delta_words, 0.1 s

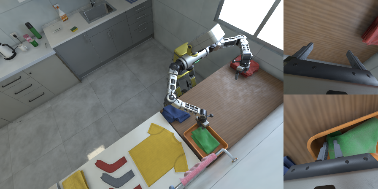R 377 1307 380, 14 96 -24, 48 -27 -83, 19. L 783 1144 810, 15 97 -21, 83 0 56, 109. Base. Camera 1345, -12 86 50, 99 14 0

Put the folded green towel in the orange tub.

R right 0 tipaway 0 open 9 L right 0 B500500500
